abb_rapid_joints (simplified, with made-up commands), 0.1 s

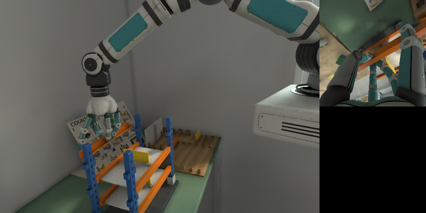R joints -35 50 74 0 55 -166, 594 379 1088, 0 0 -100, -93 -37 0, 10, tips 0 -14 146, 92 -30 144, 7 11 146, -7 11 146, -89 -29 145. Torso joints 875. Base. Camera -13 699 1368, 69 -67 -26, -71 -71 -5
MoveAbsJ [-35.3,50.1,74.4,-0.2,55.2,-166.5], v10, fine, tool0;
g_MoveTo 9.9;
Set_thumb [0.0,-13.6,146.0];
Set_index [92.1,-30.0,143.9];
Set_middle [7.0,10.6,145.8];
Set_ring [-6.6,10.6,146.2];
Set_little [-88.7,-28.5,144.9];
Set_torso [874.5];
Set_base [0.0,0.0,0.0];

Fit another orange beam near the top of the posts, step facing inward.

MoveAbsJ [-35.3,46.9,77.2,-0.1,55.8,-165.9], v200, fine, tool0;
g_MoveTo 0.0;
Set_thumb [0.0,4.9,134.4];
Set_index [89.6,-28.9,144.3];
Set_middle [0.9,-3.3,136.8];
Set_ring [-1.6,-5.4,136.2];
Set_little [-88.8,-28.5,144.8];
